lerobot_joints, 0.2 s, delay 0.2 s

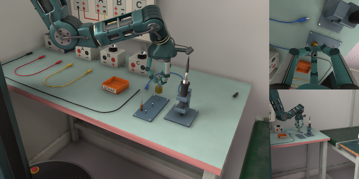R joints 11 17 91 31 -83 130, 520 -24 895, 0 0 -100, -73 -68 0, 8, tips 0 -11 152, 12 7 152, -12 7 152. Torso joints 757. Camera 329 -806 1320, 11 86 -51, 99 -12 2
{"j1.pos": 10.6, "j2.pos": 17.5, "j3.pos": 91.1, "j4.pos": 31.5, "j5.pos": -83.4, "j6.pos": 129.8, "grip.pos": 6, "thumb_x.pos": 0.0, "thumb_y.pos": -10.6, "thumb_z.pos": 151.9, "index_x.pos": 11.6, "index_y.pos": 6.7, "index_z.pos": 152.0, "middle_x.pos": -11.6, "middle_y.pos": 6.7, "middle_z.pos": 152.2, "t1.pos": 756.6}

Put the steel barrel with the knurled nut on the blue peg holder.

{"j1.pos": 10.6, "j2.pos": 17.2, "j3.pos": 89.1, "j4.pos": 31.8, "j5.pos": -81.6, "j6.pos": 128.3, "grip.pos": 0, "thumb_x.pos": 1.0, "thumb_y.pos": -5.6, "thumb_z.pos": 149.9, "index_x.pos": 3.6, "index_y.pos": 4.7, "index_z.pos": 148.4, "middle_x.pos": -2.4, "middle_y.pos": 5.6, "middle_z.pos": 147.8, "t1.pos": 756.6}
